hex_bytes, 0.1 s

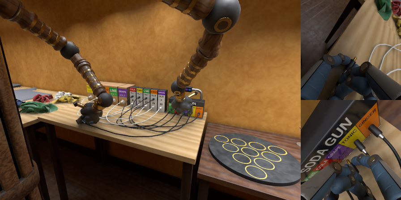R 233 383 980, 28 76 59, -32 65 -69, 0, tips 0 22 144, 15 1 177, 0 -25 104, -14 1 178. L -434 414 899, -68 62 39, -54 -78 31, 0, tips 0 -23 142, 16 0 178, 0 24 102, -16 0 178. Base. Camera 429, 0 29 96, 100 -1 0

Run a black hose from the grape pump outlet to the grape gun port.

800800800800800800FFE800800800800800800800800800800800800800800800800800800FFF800800800800800800800800800800800800800800800
